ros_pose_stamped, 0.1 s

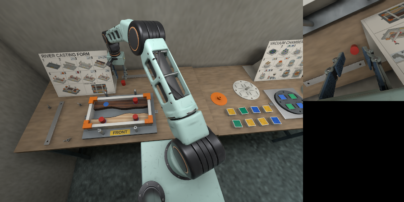R 602 299 941, -3 2 -100, 12 99 2, 53. Base. Head -5 58. Camera -11 129 1553, 53 -5 -85, -9 -100 0
pose: {position: {x: 0.6017, y: 0.2989, z: 0.9412}, orientation: {x: -0.060, y: -0.998, z: -0.012, w: 0.016}}
gripper: {position: 0.0535}
base: {forward: 0.0000, left: 0.0000, turn_left: 0.000}
head: {pan: -0.086, tilt: 1.011}

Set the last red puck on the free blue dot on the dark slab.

pose: {position: {x: 0.6100, y: 0.3004, z: 0.9418}, orientation: {x: -0.006, y: -1.000, z: -0.011, w: 0.000}}
base: {forward: 0.0000, left: 0.0003, turn_left: 0.000}
